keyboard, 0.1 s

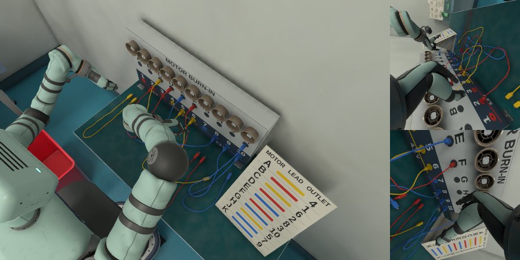R -30 848 392, 40 81 -43, 73 0 68, 60, tips 13 -11 103, 13 88 104, 5 36 62. L -303 833 624, 37 82 44, -76 0 65, 12, tips 13 -22 105, 13 -57 105, 5 -37 62. Base. Camera 1075, 3 89 45, 100 -4 0

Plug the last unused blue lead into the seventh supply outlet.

R> a1 f1 w1 L> x1
